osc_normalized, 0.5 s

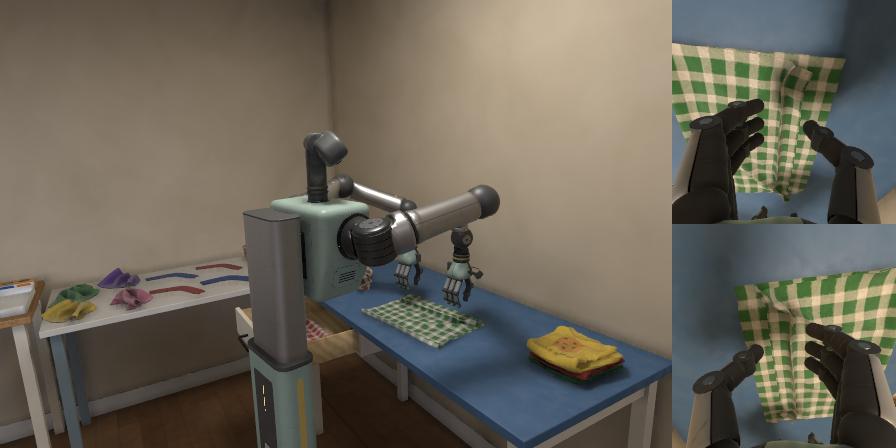R 575 -118 935, -2 1 -100, -100 1 2, 48, tips 0 -33 145, 23 33 147, 0 32 147, -23 32 147. L 568 124 937, -2 -2 -100, 100 0 -2, 45, tips 0 32 145, 23 -31 147, 0 -31 147, -23 -31 147. Base. Camera -669 -1098 1559, 57 80 -21, 81 -59 -5

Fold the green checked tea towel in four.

[-0.033, 0.098, -0.289, 0.005, 0.021, 0.001, 0.52, 0.000, 0.038, 0.000, 0.000, -0.043, 0.000, 0.000, -0.042, 0.000, 0.000, -0.042, 0.000, -0.003, -0.093, -0.288, -0.003, 0.024, 0.001, 0.56, 0.000, -0.038, -0.003, 0.000, 0.034, 0.000, 0.000, 0.034, 0.000, 0.000, 0.034, 0.000, 0.000, 0.000, 0.000]
